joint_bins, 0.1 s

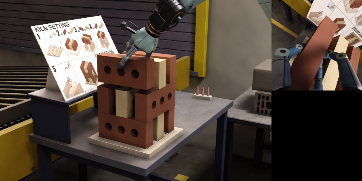R joints -55 19 93 123 -45 -13, 448 426 319, 65 7 -76, 18 -98 5, 37, tips 0 -42 147, 5 18 140, -10 16 141. Torso joints 198. Base. Camera -407 1524 633, 57 -77 -29, -80 -60 0

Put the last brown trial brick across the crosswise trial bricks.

129 128 132 125 133 131 41 128 128 128 128 128 128 128 128 128 128 128 128 128
